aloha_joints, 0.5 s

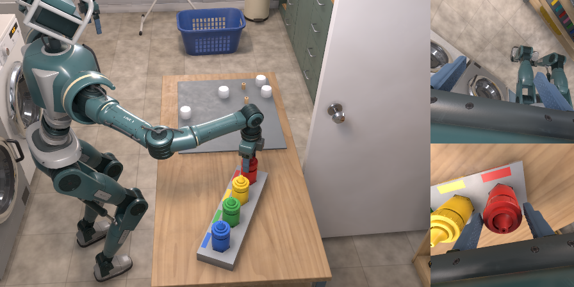R joints 77 74 -69 64 -97 94 -136, 446 -598 929, 1 -1 -100, 82 58 0, 66. L joints 132 87 -99 126 -68 115 -137, 286 366 1077, 1 0 -100, 0 -100 0, 110. Torso joints 354. Base. Camera -250 -1434 2017, 40 61 -68, 83 -55 0
[2.307, 1.524, -1.725, 2.197, -1.182, 2.005, -2.383, 1.00, 1.336, 1.288, -1.211, 1.119, -1.694, 1.649, -2.372, 0.60, 0.354, 0.000, 0.000, 0.000]

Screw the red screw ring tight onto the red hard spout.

[2.307, 1.524, -1.725, 2.197, -1.182, 2.005, -2.383, 1.00, 1.332, 1.288, -1.206, 1.117, -1.691, 1.649, -2.795, 0.45, 0.354, 0.000, 0.000, 0.000]
